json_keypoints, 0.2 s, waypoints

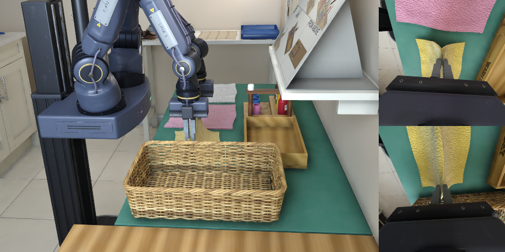R 372 -274 84, 1 0 -100, 100 0 1, 6. L 372 -92 84, 0 1 -100, 100 0 0, 6. Base. Camera 536 -1430 611, -13 91 -39, 99 13 -4
{"right": {"points": [371.1, -274.6, 203.8, 359.0, -274.4, 83.8, 384.8, -274.4, 83.9]}, "left": {"points": [372.7, -92.9, 203.6, 385.3, -92.1, 83.6, 359.5, -92.2, 83.6]}, "base": [0.0, 0.0, 0.000]}

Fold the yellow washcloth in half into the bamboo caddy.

{"right": {"points": [374.0, -274.1, 230.0, 360.9, -274.1, 109.9, 388.2, -274.0, 110.1]}, "left": {"points": [374.3, -92.8, 230.0, 388.5, -91.8, 110.0, 361.4, -91.8, 109.9]}}
